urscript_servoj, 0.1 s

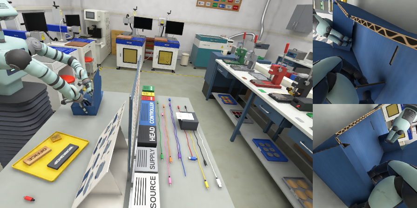R joints 106 39 -132 91 11 2 60, 536 -89 880, 38 -10 -92, 4 99 -10, 42, tips 12 14 105, 18 70 106, 3 68 105. L joints 44 49 -54 106 51 -50 -8, 522 118 876, 57 13 -81, -22 98 0, 0, tips 12 -28 90, 17 -39 89, 5 -40 53. Torso joints 276. Base. Camera 921 -1039 1538, 7 86 -51, 99 -2 11
servoj([1.8552, 0.6801, -2.3041, 1.5967, 0.1994, 0.0432, 1.0540]) # right
rq_move(123) # right
set_thumb([0.012, 0.014, 0.105]) # right
set_index([0.018, 0.070, 0.106]) # right
set_middle([0.003, 0.068, 0.105]) # right
servoj([0.7757, 0.8493, -0.9408, 1.8555, 0.8876, -0.8694, -0.1465]) # left
rq_move(255) # left
set_thumb([0.012, -0.028, 0.090]) # left
set_index([0.017, -0.039, 0.089]) # left
set_middle([0.005, -0.040, 0.053]) # left
set_torso([0.276])
set_base([0.000, 0.000, 0.0000])

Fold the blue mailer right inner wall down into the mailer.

servoj([1.8026, 0.7083, -2.2602, 1.5969, 0.1737, 0.0111, 1.0241]) # right
rq_move(186) # right
set_thumb([0.013, 0.020, 0.104]) # right
set_index([0.018, 0.063, 0.105]) # right
set_middle([0.003, 0.065, 0.104]) # right
servoj([0.7697, 0.8432, -0.9459, 1.8387, 0.8822, -0.8519, -0.1581]) # left
rq_move(254) # left
set_thumb([0.018, -0.047, 0.079]) # left
set_index([0.019, -0.028, 0.081]) # left
set_middle([0.005, -0.038, 0.054]) # left
set_base([0.000, 0.000, 0.0002])
